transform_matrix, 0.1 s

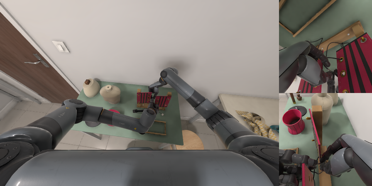R 502 -102 964, -53 3 -85, 52 80 -30, 0, tips 17 38 123, 24 52 125, 6 45 64, -14 43 57. L 464 -102 962, 97 -21 -15, 21 30 93, 5, tips 17 -31 124, 25 -62 125, 6 -44 75, -13 -41 66. Head 0 56. Camera 122 0 1575, 56 0 -83, 0 -100 0
right matrix: -0.672 0.521 -0.527 0.502 0.598 0.801 0.029 -0.102 0.437 -0.296 -0.850 0.964; gripper: 0.000; thumb: 0.017 0.038 0.123; index: 0.024 0.052 0.125; middle: 0.006 0.045 0.064; ring: -0.014 0.043 0.057
left matrix: 0.154 0.208 0.966 0.464 0.930 0.298 -0.213 -0.102 -0.332 0.932 -0.147 0.962; gripper: 0.005; thumb: 0.017 -0.031 0.124; index: 0.025 -0.062 0.125; middle: 0.006 -0.044 0.075; ring: -0.013 -0.041 0.066
head: -0.001 0.972

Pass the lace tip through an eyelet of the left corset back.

right thumb: 0.019 0.044 0.122; index: 0.023 0.046 0.122; middle: 0.006 0.045 0.065; ring: -0.013 0.043 0.057
left matrix: 0.155 0.208 0.966 0.463 0.930 0.298 -0.213 -0.101 -0.332 0.932 -0.147 0.962; gripper: 0.000; thumb: 0.017 -0.037 0.124; index: 0.025 -0.058 0.125
